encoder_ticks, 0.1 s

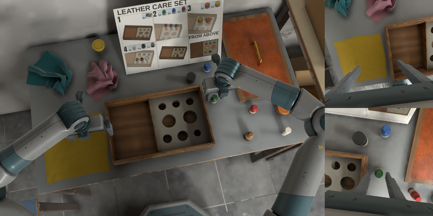R joints 106 39 -106 93 -78 84 -128, 647 -245 51, 0 0 -100, 0 -100 0, 46. L joints 107 48 -91 110 105 -97 64, 550 250 134, 0 0 -100, 0 -100 0, 128. Torso joints 518. Base. Camera 265 48 1264, 29 -6 -95, -17 -99 1
3252,2497,847,3111,1157,3004,588,46,3268,2591,1016,3304,3243,943,2771,128,518,0,0,2048

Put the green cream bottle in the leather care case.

3242,2497,834,3116,1147,2982,592,46,3267,2591,1016,3305,3242,943,2772,128,518,0,0,2048
